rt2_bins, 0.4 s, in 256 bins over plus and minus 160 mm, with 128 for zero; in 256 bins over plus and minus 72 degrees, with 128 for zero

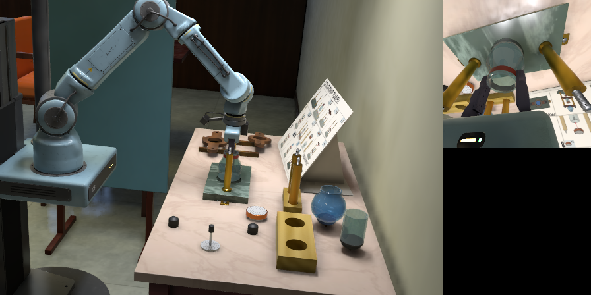R 583 51 104, 0 0 -100, -1 100 0, 44. Camera 671 -1547 702, -7 94 -35, 99 10 7

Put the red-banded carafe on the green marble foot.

0 129 128 120 128 128 128 131
